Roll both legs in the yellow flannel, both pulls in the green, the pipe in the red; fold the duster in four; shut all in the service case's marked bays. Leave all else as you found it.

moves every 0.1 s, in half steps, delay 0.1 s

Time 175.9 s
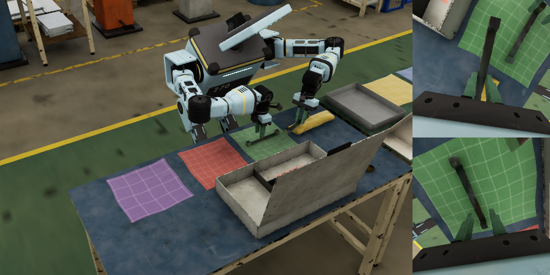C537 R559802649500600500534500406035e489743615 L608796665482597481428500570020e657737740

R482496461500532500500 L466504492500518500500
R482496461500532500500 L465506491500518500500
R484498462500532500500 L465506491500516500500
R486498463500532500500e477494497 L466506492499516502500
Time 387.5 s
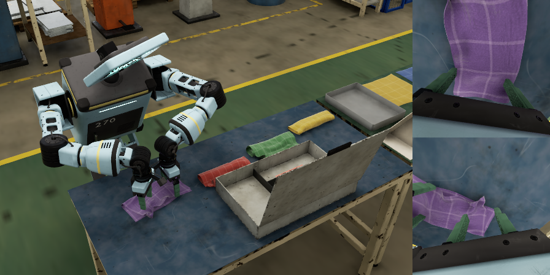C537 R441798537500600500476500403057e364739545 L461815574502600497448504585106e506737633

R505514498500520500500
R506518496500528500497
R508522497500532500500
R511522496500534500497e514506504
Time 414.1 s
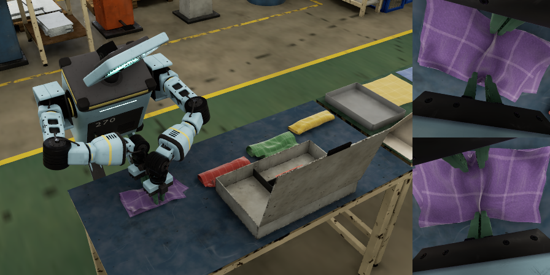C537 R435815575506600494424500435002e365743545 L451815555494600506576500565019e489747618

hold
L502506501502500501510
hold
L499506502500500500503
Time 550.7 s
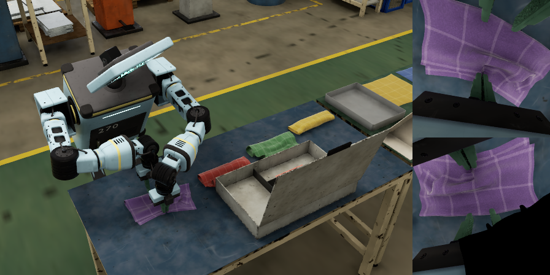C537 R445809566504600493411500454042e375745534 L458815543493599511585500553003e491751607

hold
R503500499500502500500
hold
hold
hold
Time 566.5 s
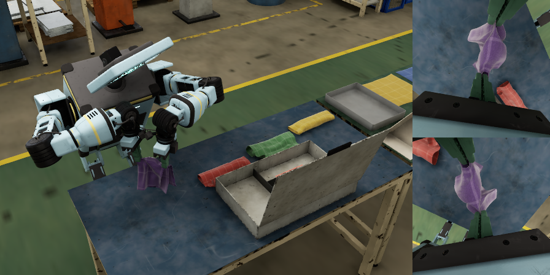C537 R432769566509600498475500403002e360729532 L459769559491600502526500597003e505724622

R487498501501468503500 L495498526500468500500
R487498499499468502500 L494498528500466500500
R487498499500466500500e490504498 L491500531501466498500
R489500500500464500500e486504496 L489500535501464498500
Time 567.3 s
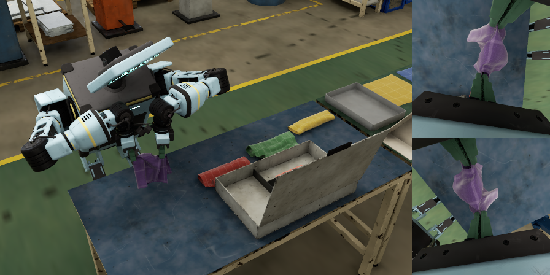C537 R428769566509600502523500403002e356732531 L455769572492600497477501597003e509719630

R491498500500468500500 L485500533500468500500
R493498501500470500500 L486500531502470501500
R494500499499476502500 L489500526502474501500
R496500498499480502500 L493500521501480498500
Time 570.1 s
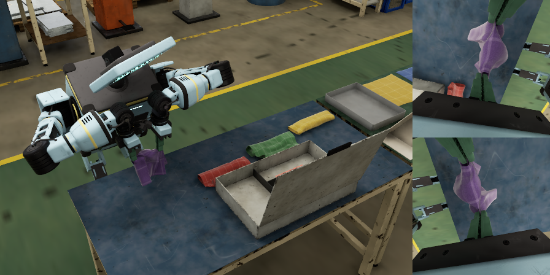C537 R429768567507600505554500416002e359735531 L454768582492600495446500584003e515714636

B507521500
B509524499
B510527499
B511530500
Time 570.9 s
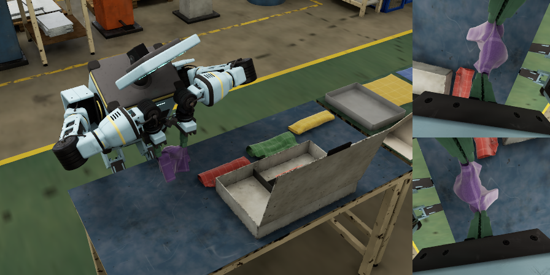C537 R455768573507600505554500416002e385735537 L480768588492600495446500584003e541714642

B513538499
B513538500
B514538500
B514537499
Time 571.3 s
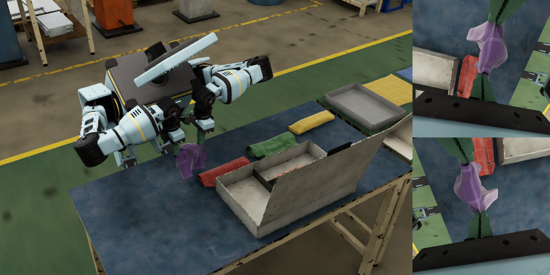C537 R471768576507600505554500416002e398735540 L495768592492600495446500584003e554714645

B513537499
B512536500
B512534500
B512532500
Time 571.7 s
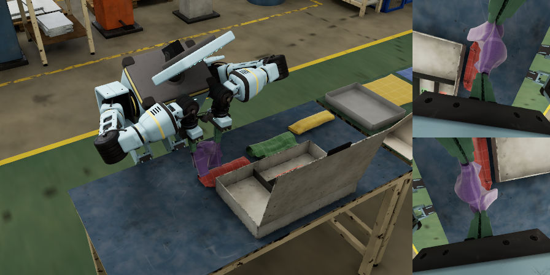C537 R489768581507600505554500416002e419735545 L514768596492600495447500585003e575714649

B511530500
B510527500
B508524499
L500500500 B507522499
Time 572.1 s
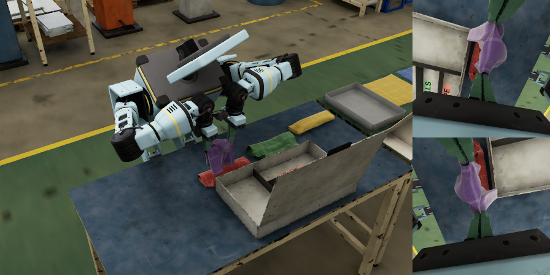C537 R501768583507600505554500416002e429735547 L525769598492600495447500585003e585714651

B506518500
B506514500
B504511500
B502507500
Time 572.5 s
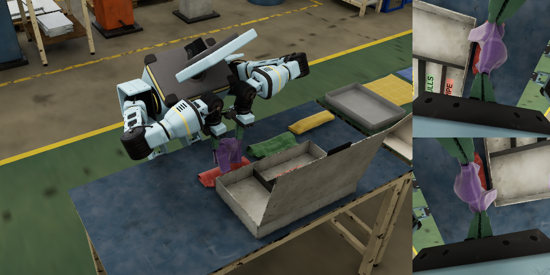C537 R509768584507600505554500416002e438735549 L533769600492600495447500585003e595714653

hold
hold
hold
hold
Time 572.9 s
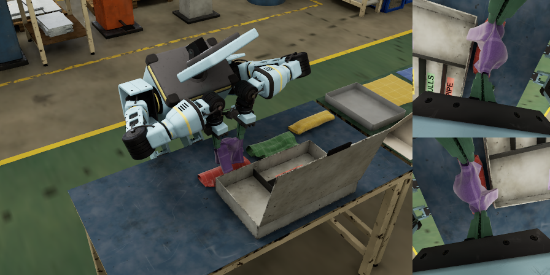C537 R509768585507600505554500416002e439735549 L533768600492600495447500585003e595714653

hold
hold
hold
R500500500500500500500 L500500500500500500500
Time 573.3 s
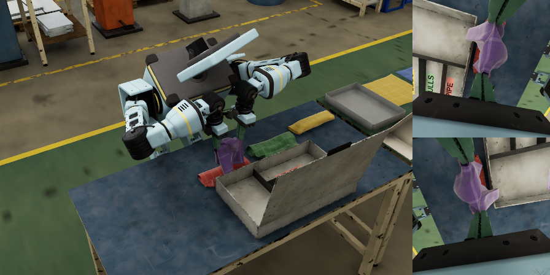C537 R509768585507600505554500416002e439735549 L534768600492600495447500585003e595714653

hold
hold
hold
hold
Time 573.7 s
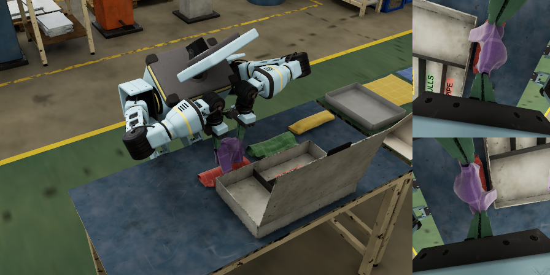C537 R509768585508600505554500416002e439735549 L533768600492599494446500584003e595714654

hold
hold
hold
hold
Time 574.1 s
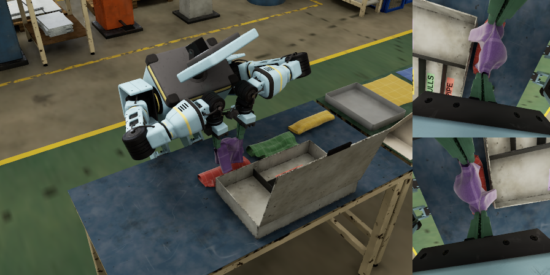C537 R509768585508600505554500416002e439735549 L533768600492599494446500584003e595714654

hold
hold
hold
hold
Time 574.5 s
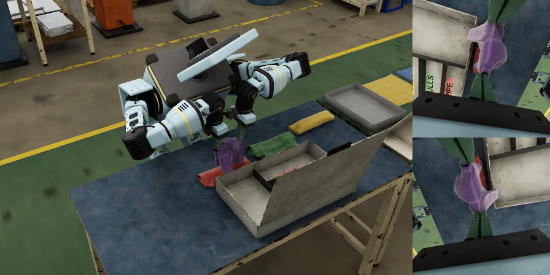C537 R509768585508600505554500416002e439735549 L533768600492599494446500584003e595714654

hold
hold
hold
hold
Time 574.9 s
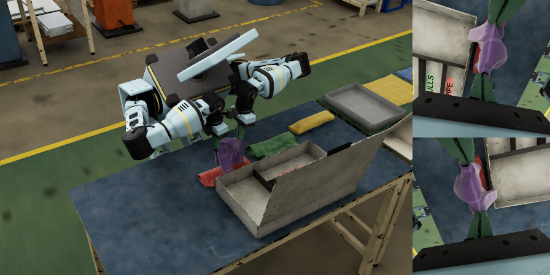C537 R509768585508600505554500416002e439735549 L533768600492599494446500584003e595714654

hold
hold
hold
hold
R502506490 L506506492
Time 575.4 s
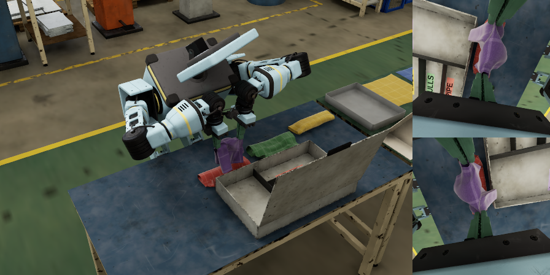C537 R509768585508600505554500416002e439735549 L533768600492599494446500584003e595714654

R509512480 L511512481501502498500
R516520468500504500500 L519518467
R520524459 L523524458501504498500
R523526453499504502500 L526526452
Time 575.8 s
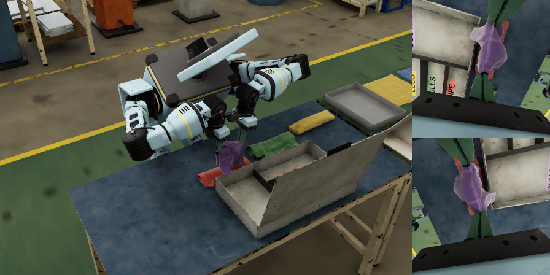C537 R511771581508600505553500415002e439737549 L536771596492600495447500585003e595716652

R525528454499504502500 L528528451501502498500e494520480
R525526454 L529526454e493516482
R525524454 L527524455500502500500e493518482
R524524456 L526524457e493520482
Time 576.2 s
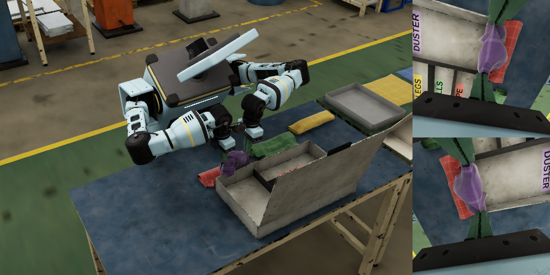C537 R516776572507600505552501415002e440740549 L541776586492600495448500585003e594720648

R524524460 L524524460e492516483
R520524465 L522524466
R517524471 L519526471
R514526473502502501500 L516526474503500499500
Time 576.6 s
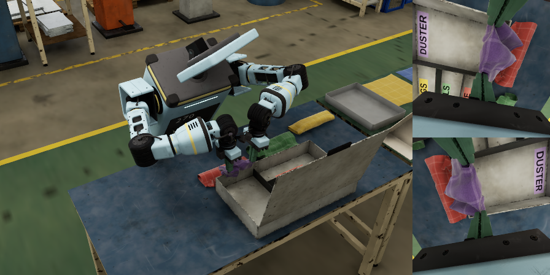C537 R521781563507600505552501415002e443743549 L546781578492600495448500586003e593724644

R513526475 L514526478504500502500
R512528477501500503500 L514526478504500502500
R514530478503500503500 L514528478504500502500
R515534476505500504500 L515534476504500502500
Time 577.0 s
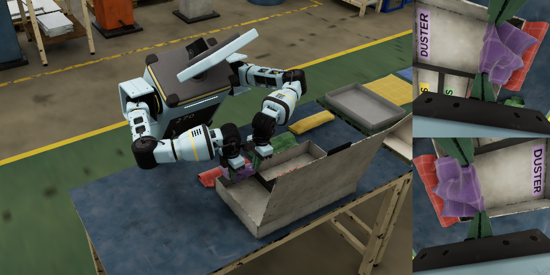C537 R525788558506600507552503415002e446747550 L550788572491600498448497586003e591730640

R514536473505500502500 L516538474505500502500
R514540473505500502500e520512504 L516540474505500502500
R513540475505500504500 L513538475505500502500
R513532480503500503500 L513534480505500502500
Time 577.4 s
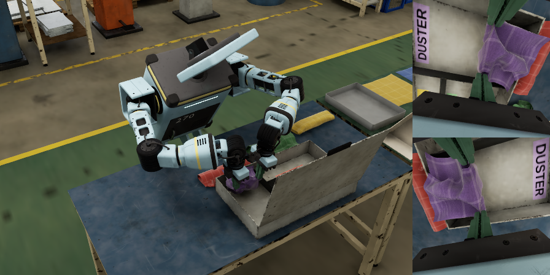C537 R528796552503599512552508415002e450750551 L553796567488599502449492585003e588736635

R510528483503500503500 L511530485
R506526485504500502500 L508524486504500502500
R506524487504502502500 L508522486504500502500e486512487
R508520486503502503500 L508522486504500502500e485508489
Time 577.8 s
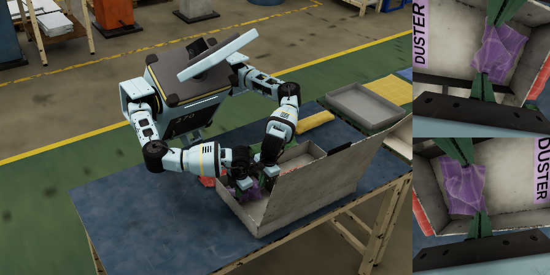C537 R530802548502599515551512415002e454753552 L555802563486599505449488585003e585740632

R509522484503500503500 L508520486503500503500
R510522483504498502500 L510522483505500504500
R511526481505500504500 L512526479507500503500
R512522477505500504500 L512522479505500502500
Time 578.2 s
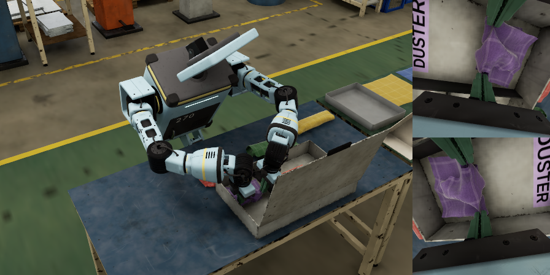C537 R532807545499598518551516416002e459755554 L557807559484598509449484585003e580745628

R512520479505500504500 L511518481505500502500
R510516483504500502500 L512516483
R509512484504500502500 L509512484504500502500
R508510486503500503500 L508508486504500502500
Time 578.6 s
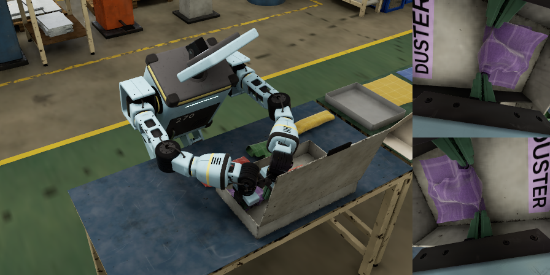C537 R535811541497598521550520416002e464757557 L559811556482598512450480584003e575748625

R508508488 L508506488504500502500
R504506491 L506506492
R503506493502500501500 L502506495
L502502496
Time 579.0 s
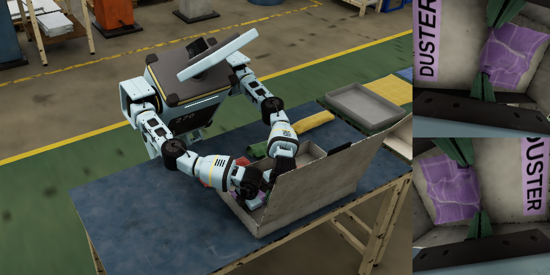C537 R536812539496597523550522416003e470757560 L561813553480597514450478584003e567751621

hold
hold
R500504496496500498505 L503502497501500498510
R502504495496500498515 L504500495499500497515
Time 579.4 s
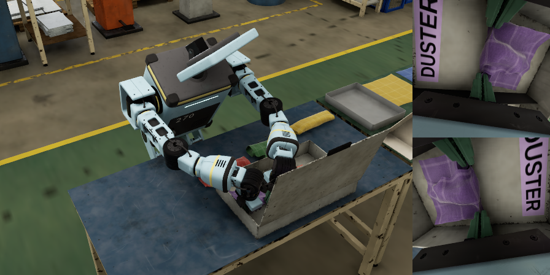C537 R536812538496597524550523417003e470757560 L561813553481597514450478584003e566751621

R503502493495500498500 L503500493496500498500
R508498492493500497507 L506496492493500497508
R507496490493500497500 L506496492493500497500
R506496492493500495500 L504496491493500497500
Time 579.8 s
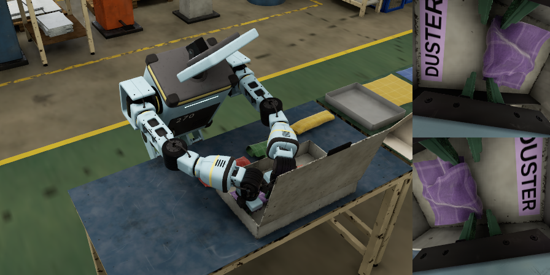C537 R537813536497598520551518416025e470756560 L562812551483598511449482584026e568750622

R505494493493500495500 L504494491493500495500
R503490493495500496500 L503492493495500496500
R504490495495500498500 L504492495495500498500
R505492493493500497503 L505492493493500497500
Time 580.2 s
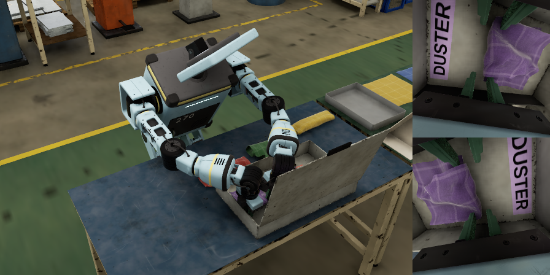C537 R538811535501599516551513415025e468756559 L563811550486599507449487585026e570749623

R506496492493500495500 L506494492493500497500
R505500489495500496500 L507500490495500496500
R506504487495500498500 L506504485493500495500
R510504487493500497500 L506504485493500497500
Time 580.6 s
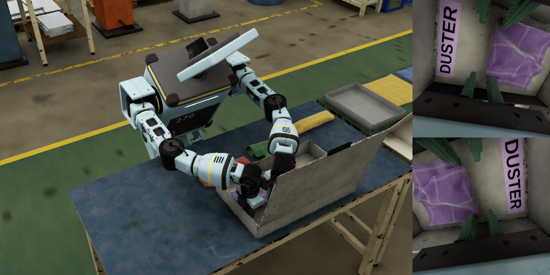C537 R539810533503599512551508415028e467755558 L564810548488599503449492585026e571748623

R510502487493500495500 L510502487493500497500
R508500488493500495500 L510502487493500495500
R506498487493500495500 L507498490493500495500
R507492490493500497500 L504492491493500497503
